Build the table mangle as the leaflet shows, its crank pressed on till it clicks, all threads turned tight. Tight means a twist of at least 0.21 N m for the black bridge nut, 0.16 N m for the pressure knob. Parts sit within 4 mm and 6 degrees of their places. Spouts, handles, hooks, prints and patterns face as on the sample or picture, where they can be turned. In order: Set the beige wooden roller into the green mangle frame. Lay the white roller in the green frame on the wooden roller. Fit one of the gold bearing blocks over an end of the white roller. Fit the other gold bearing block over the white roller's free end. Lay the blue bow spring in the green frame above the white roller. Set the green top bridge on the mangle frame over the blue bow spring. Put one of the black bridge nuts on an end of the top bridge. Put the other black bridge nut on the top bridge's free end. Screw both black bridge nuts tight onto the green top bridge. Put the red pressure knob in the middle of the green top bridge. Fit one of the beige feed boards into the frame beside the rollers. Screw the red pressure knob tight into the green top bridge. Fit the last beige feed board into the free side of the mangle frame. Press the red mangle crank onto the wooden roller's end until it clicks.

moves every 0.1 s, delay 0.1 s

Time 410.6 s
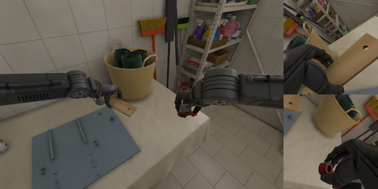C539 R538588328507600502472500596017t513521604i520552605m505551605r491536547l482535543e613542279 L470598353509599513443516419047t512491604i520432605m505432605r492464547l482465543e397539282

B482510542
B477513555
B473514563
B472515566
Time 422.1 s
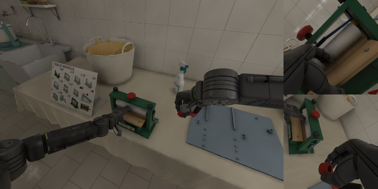C539 R538588328507600502472500596017t512522604i519552605m504551605r491536547l482535543e613542279 L478641369523586545459551424056t512496604i520427605m505428605r492464548l482465544e407590284

L492484482t501499500r500500503l500501503
L490481480t501499500r500500504l500502504
L490476480
L491467482r500502504l501501503e480474495
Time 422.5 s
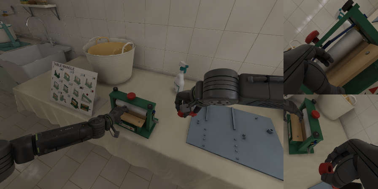C539 R538588328507600502472500596017t512522604i519552605m504551605r491536547l482535543e613542279 L475635363523586545459551424055t512495604i520427605m505428605r492464552l482467548e400585281

L492457484e480467496
L493453485r500501503e481464496
L494455487l500500501e485469496
L495466489e490477497
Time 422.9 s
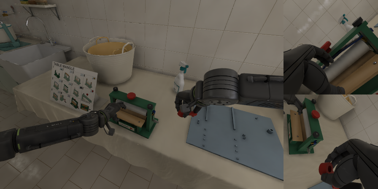C539 R538588328507600502472500596017t512522604i519552605m504551605r491536547l482535543e613542279 L473623359523586546459551424055t512495604i520427605m505428605r492466555l482467549e395577279

L497480493e494486498
Le498493500
hold
hold
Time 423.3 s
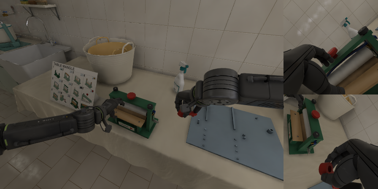C539 R538588328507600502472500596017t512522604i519552605m504551605r491536547l482535543e613542279 L472616357523586545459551424055t512495604i520427605m505428605r492466555l482467550e392571278

hold
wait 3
R495499513499502504500 L493488499496498502500
R490499528499504508500 L485476499491495504500
R484498544498505513500 L477464499485492506500
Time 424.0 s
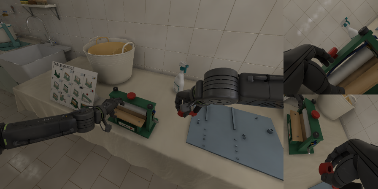C539 R537588329507600501473500596017t512522604i519552605m504551605r491536547l482535543e612542279 L472615357522587545459550423055t512495604i520427605m505428605r492466555l482467550e392570279

R482498553498506516500 L472458499482491507500
R483498552498506516500e482504521 L473459499483491507500
R485499544499506514500e483503518 L477464498485492506500e503451498
R490498528500504509500 L486475498490495504500e504468499
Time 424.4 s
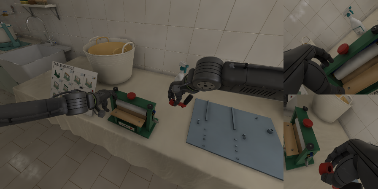C539 R531588344491600498479500598017t512522604i519552605m504551605r491536547l482535543e608543286 L463604357512594531464533413055t512495604i520427605m505428605r492466555l482467550e390553278

R495499514 L493486498
hold
hold
hold
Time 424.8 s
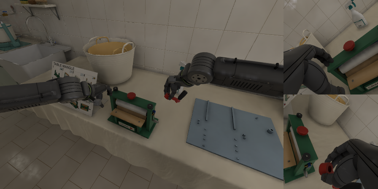C539 R529587352483599498482499598017t511522604i519552605m504551605r491536547l482535543e605543288 L459597356508597523467524409055t512495604i520427605m505428605r492466555l482467550e391545277

hold
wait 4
B502504496
B508514483
B516527466
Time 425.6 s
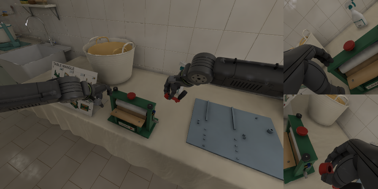C539 R529587352483598498482499598017t511522604i519552605m504551605r491536547l482535543e604543289 L459597356508597523467524409055t512495604i520427605m505428605r492466555l482467550e390545278

R496500501 B523538452
B528545445
B529546444
B525541450
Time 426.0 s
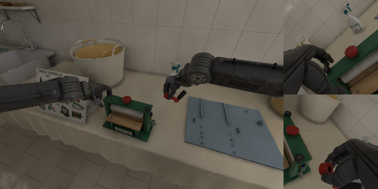C539 R528588353483599498482499598017t511522604i519552605m504551605r491536547l482535543e604543290 L459598357508597523467524409055t512495604i520427605m505428605r492466555l482467550e390545278

B518530462
B510517478
R506498496t503523493
hold
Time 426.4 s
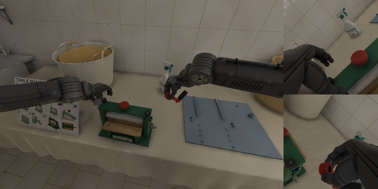C540 R530588351483599498482499598017t511522604i519552605m504551605r491536547l482535543e607543287 L460598356508597522467524409055t512495604i520427605m505428605r492466555l482467550e393545277

hold
hold
hold
hold
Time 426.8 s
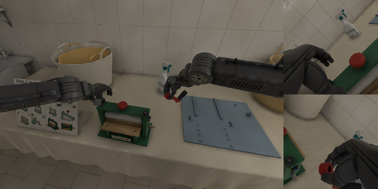C539 R529587352483598498482498598017t512522604i519552605m504551605r491536547l482535543e604543289 L459597356508597523467524409055t512495604i520427605m505428605r492466555l482467550e390545278

hold
hold
R501506498501502505500 L500505508495498502500t500502500i500497500m500497500
R502515499501504510500 L500511518490495503500t500506500i500493500m500492500
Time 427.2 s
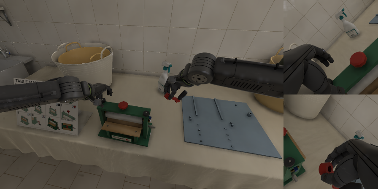C539 R529588352483599498482499598017t512522604i519552605m504551605r491536547l482535543e605543288 L459597356508597523467524409055t512495604i520427605m505428605r492466555l482467550e391545277

R503525499501506515500 L499517528485492504500t500506500
R504531500502507519500 L501520531484492505500i500496500
R504533498502507521500 L501523525486493504500
R503534497502507522500 L501525517490495503500
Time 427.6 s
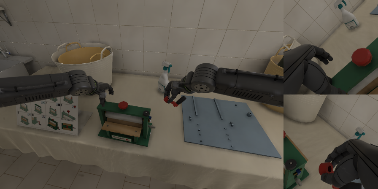C539 R529594352469595501488495599017t512522604i519552605m504551605r491536547l482535543e609549286 L459603363503600509473509404068t512501604i520421605m505420605r492466555l482467550e399544285

R502534497502508522500 L500527508
R502534497503508522500 L499526503e510512509
R502535497503508522500 L499519500e506506505
R502535497503508522500 Le504502503
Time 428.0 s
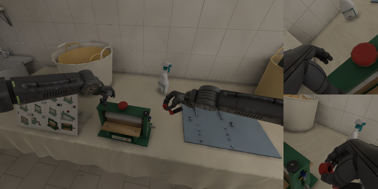C539 R529605352446584507499491600017t512522604i519552605m504551605r491536547l482535543e613559281 L459611368500600500477500403069t512501604i520420605m505420605r492466555l482467550e405547290

R502536497502508522500
R502536497502507522500
R502535497502507522500
R501535497502508522500
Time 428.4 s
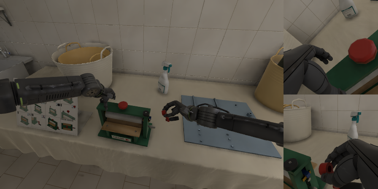C539 R529617352428568515510489599017t512522604i519552605m504551605r491536547l482535543e615572276 L459614368500600500477500403069t512501604i520420605m505420605r492466555l482467550e406547291

R501536497502508521500
R501537497502508520500
R500538497502506516500
R499538498501505511500
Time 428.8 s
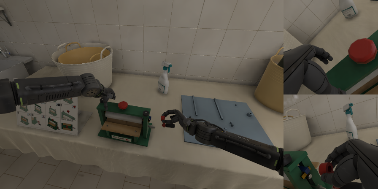C539 R529627352415548522520491597017t512522604i519552605m504551605r491536547l482535543e612591268 L459614368500600500477500403069t512501604i520420605m505420605r492466555l482467550e406547291

R497537499
R495535500500502503500 L499500499
R493532500
R493529500
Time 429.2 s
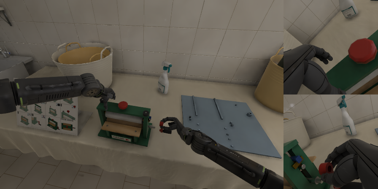C539 R528640353412539526525492596017t512522604i519552605m504551605r491536547l482535543e605606261 L459614368500600500477500403069t512501604i520420605m505420605r492466555l482467550e406547291

R495520499
hold
hold
hold
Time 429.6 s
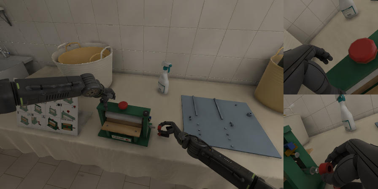C539 R526647353412538526526493596017t512522604i519552605m504551605r491536547l482535543e600613259 L459614368500600500477500403069t512501604i520420605m505420605r492466555l482467550e406547291

hold
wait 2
R500499500
hold
Rt503523492i499488495
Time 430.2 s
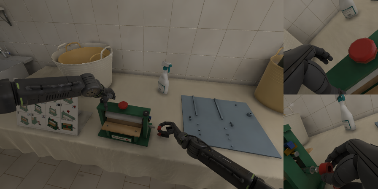C539 R526648353412539527526493596017t512522604i519552605m504551605r491536547l482535543e599613259 L459614368500600500477500403069t512501604i520420605m505420605r492466555l482467550e406547291

hold
hold
R496498500501500502500 L500502498
R494499500501500504500 L500505498
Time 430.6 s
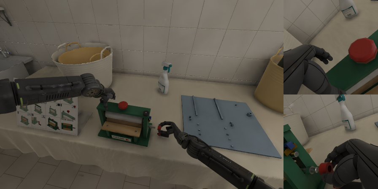C539 R526648353412539526526493596017t512522604i520552605m504551605r491536547l482535543e599613259 L459614368500600500477500403069t512501604i520420605m505420605r492466555l482467550e406547291

R492499500501499504500 L500508499
R493499500501499504500 L499509499
R493499500 L499509499
R494499501501500501500 L499508499
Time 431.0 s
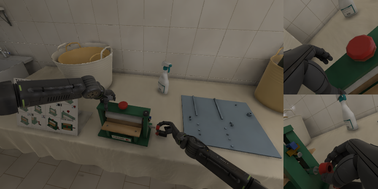C539 R524647353410534526525493597017t512522604i520552605m504551605r491536547l482535543e597615259 L459617368500600500477500403069t512501604i520420605m505420605r492466555l482467550e406549291

R495499501 L500508499
R495499500 L500508499
R494499500 L500506499
R493499500
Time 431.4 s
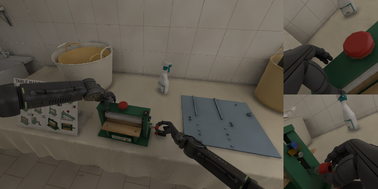C539 R523647354410534526525492596017t511522604i520552605m504551605r491536547l482535543e595616259 L459620368500600500477500403069t512501604i520420605m505420605r492466555l482467550e406550291

hold
Rt505522493i498488496m500490495
hold
hold
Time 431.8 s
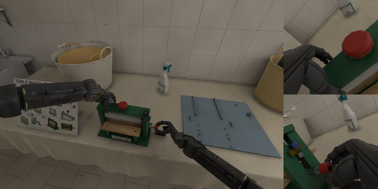C539 R522647354410534526525492596017t511522604i520552605m505551605r491536547l482535543e594616260 L459620368500600500477500403069t512501604i520420605m505420605r492466555l482467550e406551292

hold
hold
L497499498
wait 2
L498500499
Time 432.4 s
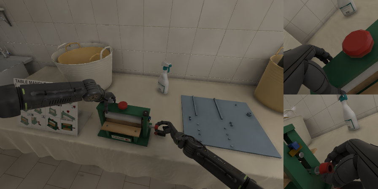C539 R522647354410534526525492596017t512522604i520552605m505551605r491536547l482535543e594616260 L458620368500600500477500403069t512501604i520420605m505420605r492466555l482467550e405551291

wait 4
R495499501
R496499502
R496498502
R495497500
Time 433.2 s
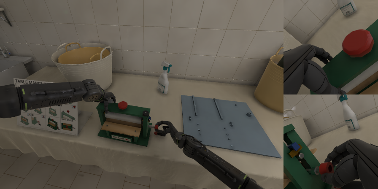C539 R522647354410534526525492596017t511522604i520552605m505551605r491536547l482535543e594616260 L458620368500600500477500403069t512501604i520420605m505420605r492466555l482467550e405551292

R495496498t506523492i498488496
R495497497
R494498496
R494499496
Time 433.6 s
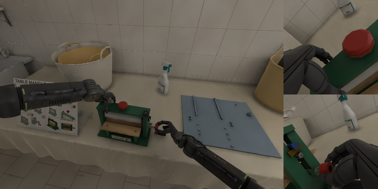C539 R522647354410534526525492596017t511522604i520552605m505551605r491536547l482535543e595616260 L458620368500600500477500403069t512501604i520420605m505420605r492466555l482467550e405551291

R494500496
R495501497
R495502499
R495502500
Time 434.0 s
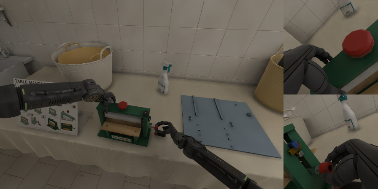C539 R522648353410534527525492596017t513523604i520553605m505552605r491536547l482535543e594616259 L458620368500600500477500403069t512501604i520420605m505420605r492466555l482467550e405551291

R495501501t504521493i498485495
R496500502
R495499501
R495498500
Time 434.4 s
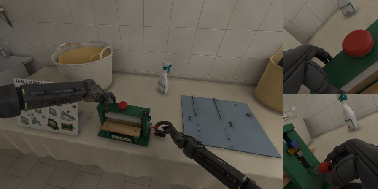C539 R522648354410534526525492596017t514522604i520553605m505551605r491536547l482535543e594617260 L458620368500600500477500403069t512501604i520420605m505420605r492466555l482467550e405551292

R495497499
hold
hold
hold
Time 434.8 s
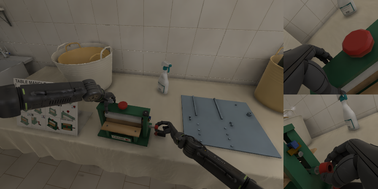C539 R522648354410534526525492596017t513522604i520552605m505551605r491536547l482535543e594616259 L458620368500600500477500403069t512501604i520420605m505420605r492466555l482467550e405551291

R495498501t503522493m500491496
R496498503
R496497503
R495496501
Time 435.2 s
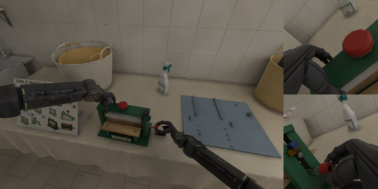C539 R522647355410534526525492596017t511522604i520552605m505551605r491536547l482535543e594616260 L458620368500600500477500403069t512501604i520420605m505420605r492466555l482467550e405551292

R495496498
R495496495
R494498494t508523493i498488496
R494500494
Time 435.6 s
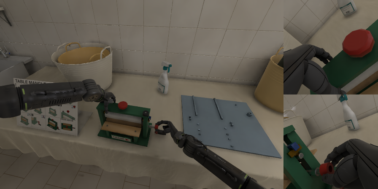C539 R522647354410534526525492596017t510522604i520551605m505552605r491536547l482535543e595616260 L458620368500600500477500403069t512501604i520420605m505420605r492466555l482467550e405551291

R494502495
R495503497
R495504499i497486494
R495504501
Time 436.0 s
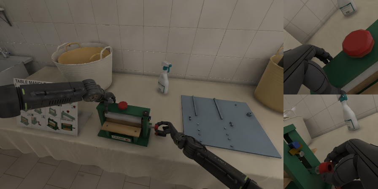C539 R522647353410534527525492596017t513523604i521553606m505551605r491536547l482535543e594616259 L458620368500600500477500403069t512501604i520420605m505420605r492466555l482467550e405551291

R496503502
R496501503
R496499502t501522493m500492497
R495497500
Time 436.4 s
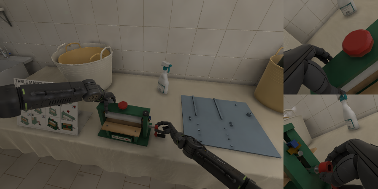C539 R522648354409533526525492596017t515522604i520553605m505550604r491536547l482535543e594617260 L458620368500600500477500403069t512501604i520420605m505420605r492466555l482467550e405551292

R495497499
hold
hold
hold
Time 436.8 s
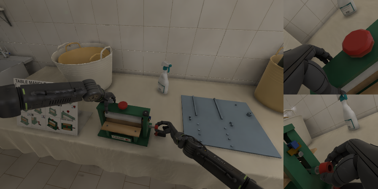C539 R522648354410534526525492596017t513522604i520552605m505551605r491536547l482535543e594616260 L458620368500600500477500403069t512501604i520420605m505420605r492466555l482467550e405551291

R497498498504502500500
R501499498507504500500
R502500497507504500500
R502500498506504500500
